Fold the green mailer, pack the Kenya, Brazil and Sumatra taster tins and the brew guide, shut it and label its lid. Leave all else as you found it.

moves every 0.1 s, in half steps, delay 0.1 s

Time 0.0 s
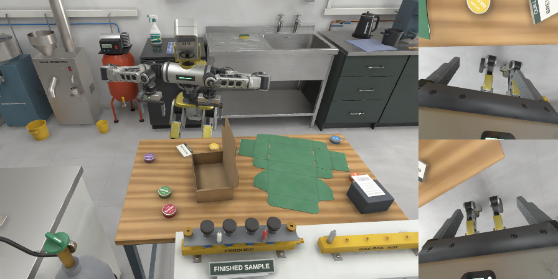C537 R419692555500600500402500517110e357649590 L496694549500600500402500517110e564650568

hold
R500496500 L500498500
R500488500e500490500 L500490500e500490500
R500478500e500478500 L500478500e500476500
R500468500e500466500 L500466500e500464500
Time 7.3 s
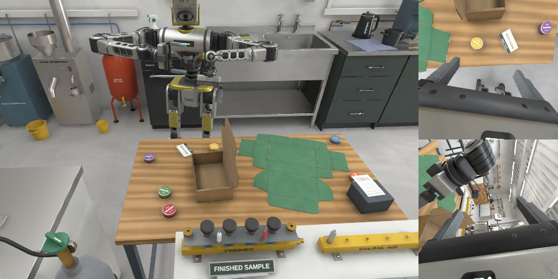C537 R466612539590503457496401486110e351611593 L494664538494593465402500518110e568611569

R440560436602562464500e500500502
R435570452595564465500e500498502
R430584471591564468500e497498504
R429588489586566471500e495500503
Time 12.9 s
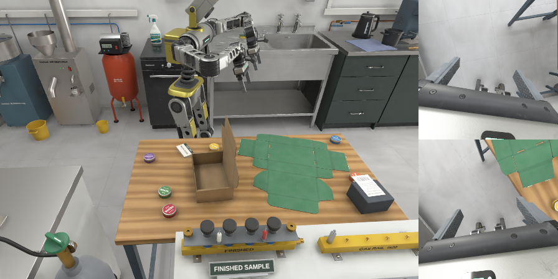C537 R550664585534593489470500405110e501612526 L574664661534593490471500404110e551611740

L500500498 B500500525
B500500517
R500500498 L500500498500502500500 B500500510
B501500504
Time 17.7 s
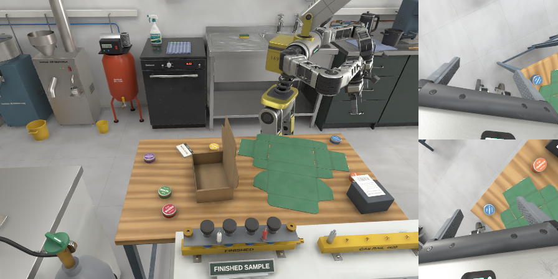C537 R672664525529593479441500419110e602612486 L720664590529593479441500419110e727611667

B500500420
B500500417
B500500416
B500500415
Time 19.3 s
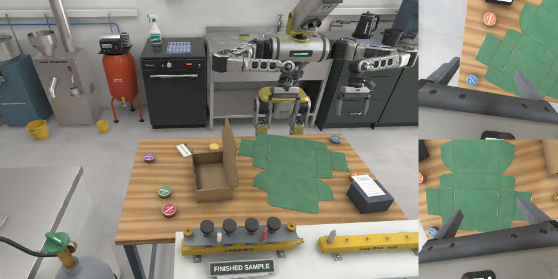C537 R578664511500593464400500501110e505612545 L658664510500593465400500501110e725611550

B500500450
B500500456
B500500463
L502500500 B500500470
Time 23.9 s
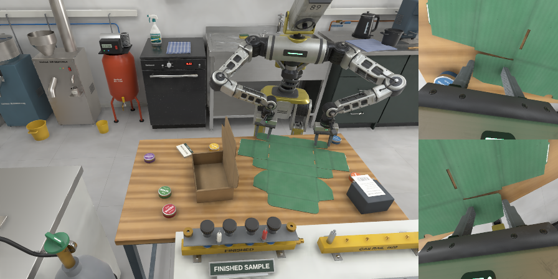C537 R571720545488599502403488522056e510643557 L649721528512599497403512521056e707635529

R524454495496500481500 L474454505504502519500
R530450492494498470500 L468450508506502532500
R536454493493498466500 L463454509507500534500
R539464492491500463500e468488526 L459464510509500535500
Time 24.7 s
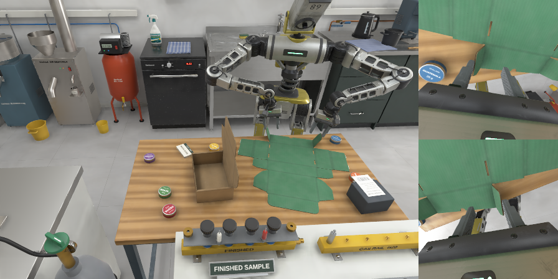C537 R583705543524597494405524521055e501639563 L636705531477597504405476521055e717629536

R549524490500500492500 L450526512
R547540489501500494500 L453540511
R539552492501500494500 L461554510503500505500e464532476
R524564495501500496500 L474564507503500505500
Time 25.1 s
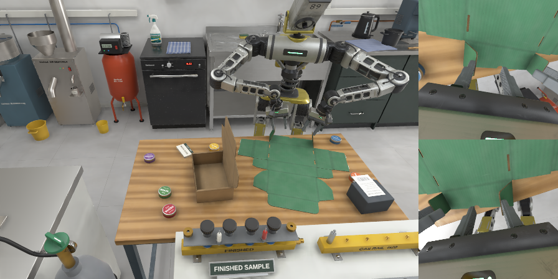C537 R593707541527596494406528521055e508643558 L626707533474596506406473521055e710633531

R524554493497500493500 L477556503502500509500
R519530496496500491500 L481530504500500510500
R513526499498500491500 L487524505500500510500
R506522499499500494500 L491522502
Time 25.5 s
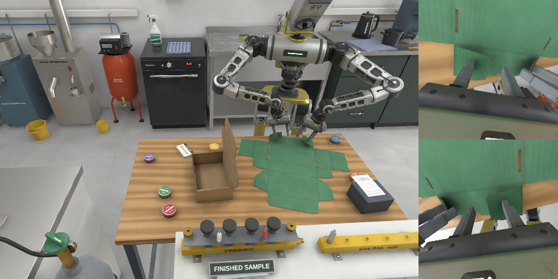C537 R597717540532594493408533520055e510650560 L622717534468594507408467521055e707639530

R504518499e502504500 L496518501
hold
R496498499500500502500 L505498497500500498500
R476460497501500513500 L521460488498500489500
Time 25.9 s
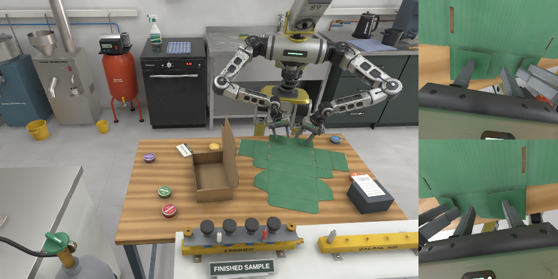C537 R597718539533594493408534520055e511650560 L622719534467594507408467521055e707640530

R455420493505500524500 L540420474494500478500
R437406481506500528500 L550408457494500472500e510436490
R427420466506500528500 L550420439494500470500e505438487
R426458442506500522500 L540458414496500479500e496460489
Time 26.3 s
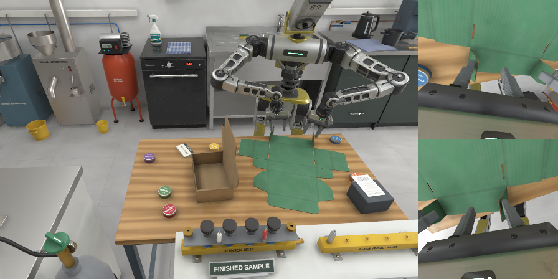C537 R585702536515599496404516521055e507637556 L631702525485599503404484521055e709628529

R429496418503500513500 L530496396499500487500
R434522406503500507500 L522522386500500492500
R437530403501500504500 L516530387
R438534405e510502492 L513534388498500498500
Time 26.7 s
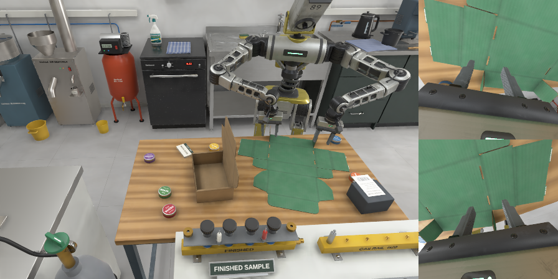C537 R571704517509600499403509522055e506634556 L636704502491600503403491521055e705627526

R440534406500500502500e515502489 L516534387
R439532403e524506483 L516534387498500498500
R443530410499500504500 L514532395
R463520443 L508520434498500498500
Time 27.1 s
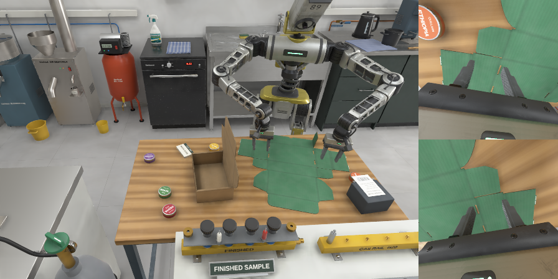C537 R558711497507600499403507522055e511635552 L640711479493600503403492522055e695631521

L503508476
hold
R500500502
hold
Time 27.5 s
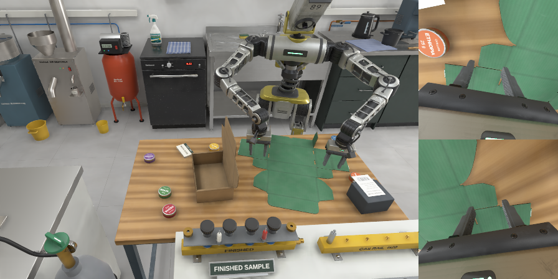C537 R556712494507600499403507521055e513636551 L640712476493600502403493522055e694631520

hold
hold
R500502502
hold
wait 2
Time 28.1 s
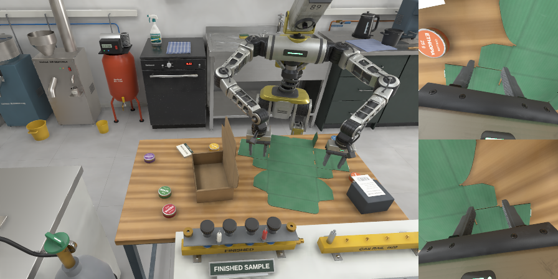C537 R556712495506600499403507521055e512636552 L640712476493600502403493522055e694631520

R502524498 L498524500
R505548497 L496546499
R505552497 L496552501
R502540498 L496540499
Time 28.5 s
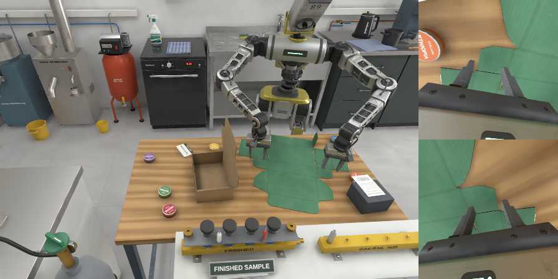C537 R557720494506600499403507521055e515640551 L639719476493600502403493522055e691635520

R502528498 L498528500e488508498
R502520498 L498520500
R505510497 L494510499
R509504498 L491504502
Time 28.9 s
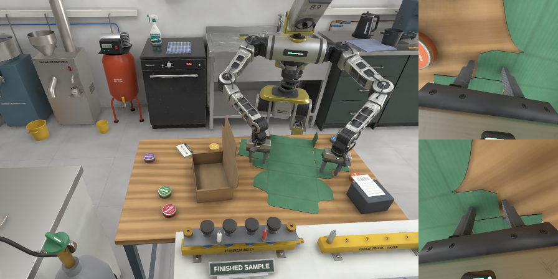C537 R557723494506600499403506522055e517642551 L639723476494600502403493522055e689637519

R513504497 L487504503500500500500
R515502497500500500500 L485502505500500498500
R513498499502500509500 L489498504498500491500
R506492499504500519500 L496490501496500481500
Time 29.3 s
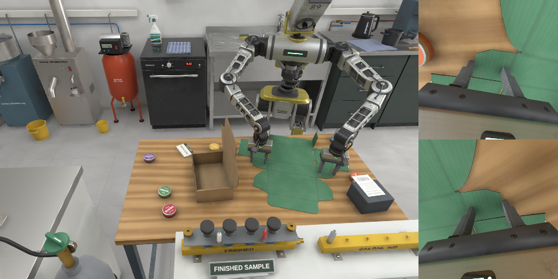C537 R558723494502600500402502522055e519642549 L637723476498600501402498521056e687636519

R509484498505500524500 L493484503495502476500
R511476498504500521500 L489476502494502478500
R517464497501500504500e506476489 L483464505498500498500
R523454497495498483500e477478501 L474452505505500517500
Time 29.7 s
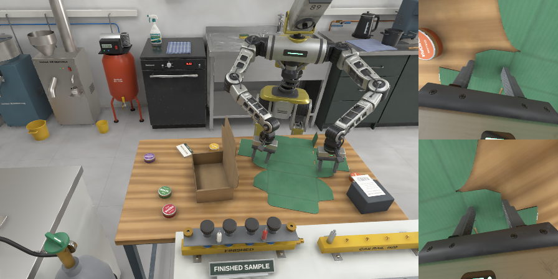C537 R560719493489599502403488522056e524639546 L637719476511599497403511521056e683633516

R532452494494498470500e465482511 L468452508508500530500
R536454493493500466500 L463456509507500534500
R540462492493500464500 L459464510507500534500
R543472491493500464500 L457472511507502534500
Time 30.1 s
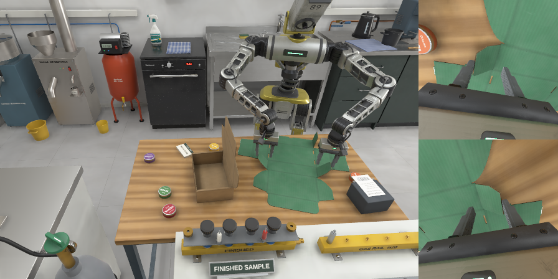C537 R565709492510599498403511522056e517636549 L631709478490599502403490521056e690631518

R543484491494500470500 L457484511508502530500
R545496491495500476500 L455496511507500524500
R549510490497498485500 L453512511505500515500e488508498
R551526490 L450526512
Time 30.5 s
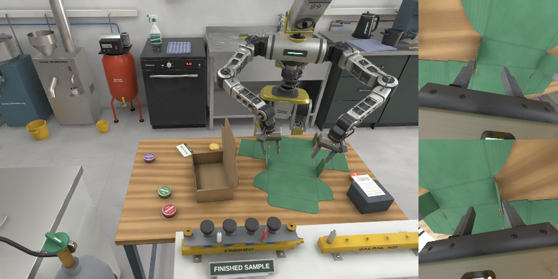C537 R574704490525596493406526521055e517637549 L622704480474596505406473521055e691631519

R547542491501500494500 L455542511
R539556492501500494500 L461554510503500505500
R526566495501500496500 L474564507503500505500
R520562494499500494500 L481560504503500507500
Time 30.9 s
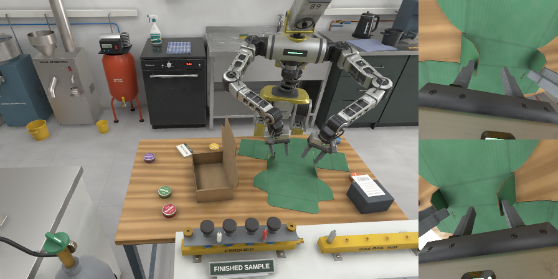C537 R582712488528596494407529521055e524642547 L613712482472596507406471520055e685636517

R521528496496500491500 L481528504500500508500
R513524499498502491500 L487526505500500508500
R507524497 L492524500501500506500
R502520498 L496520499
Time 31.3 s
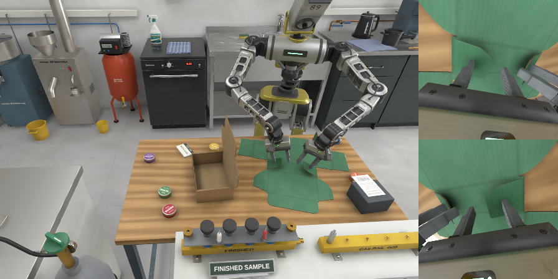C537 R586718488533594493408534521055e526647548 L610718482467594507408466520055e683640518

R502510500
R498498502500500502500 L504498501498500498500
R477456514503500513500e475462495 L526456503497500487500
R453414527505500524500e457432491 L554414507495500476500
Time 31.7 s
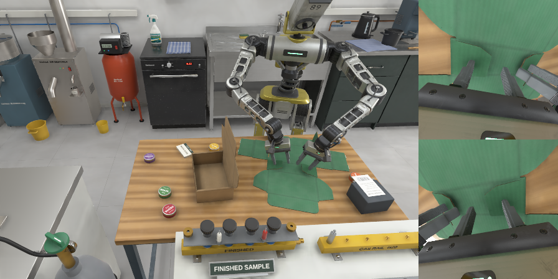C537 R584716489530595494407530521055e525644547 L612716483470595507407470521055e684638518

R439402548506500530500 L576402518494500470500
R428424569508500530500 L592424530494500470500
R416470578506500522500 L607470535496500479500e572462527
R407512581504500511500 L619512535499500487500e585482544
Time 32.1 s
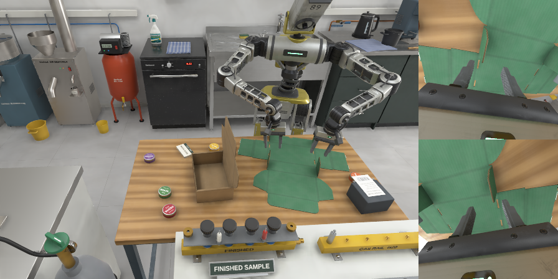C537 R569701501511599497403511522055e511632551 L631701488489599502403488521055e697626521

R403536582503500507500 L624536534499500494500e585498555
R404540580 L620542531501500496500e579500560
R405542580502500502500 L620542531501500496500
R411540575502500502500 L610540529
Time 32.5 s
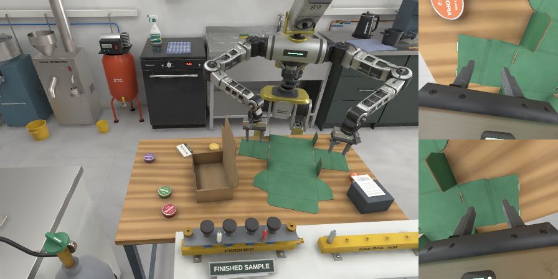C537 R549709519508600498403508522055e495633568 L657709495492600502403492521055e714626533

R445526546 L570526519
R480510516 L525510505
hold
L498500498500500498500
